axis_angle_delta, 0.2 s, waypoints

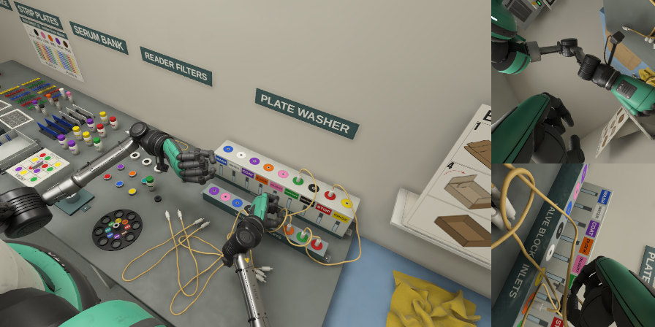R 551 -198 103, 71 -58 -39, 64 77 0, 0, tips 17 39 106, 19 53 109, 7 45 62, -10 44 56, -22 42 51. L 462 -37 279, 54 -84 10, 84 54 0, 6, tips 17 -32 106, 18 -62 108, 6 -44 74, -10 -40 66, -21 -39 59. Base. Camera 77 -306 754, 63 32 -70, 51 -86 7

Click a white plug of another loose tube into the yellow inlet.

right position: 0.4 -0.2 -0.3; rotation: 0.86 -0.40 0.32 0.5; thumb: 0.3 1.6 -1.1; index: 0.3 -1.6 -1.2; ring: 0.0 0.0 0.0; little: 0.0 0.0 0.0
left position: 0.0 0.1 0.0; rotation: -0.99 0.12 -0.06 0.5; gripper: 0.6; thumb: 0.0 0.0 0.0; index: 0.0 0.0 0.0; middle: -0.1 0.0 0.0; ring: 0.0 0.0 0.0; little: 0.0 0.0 0.0
base: 0.0 0.0 0.0
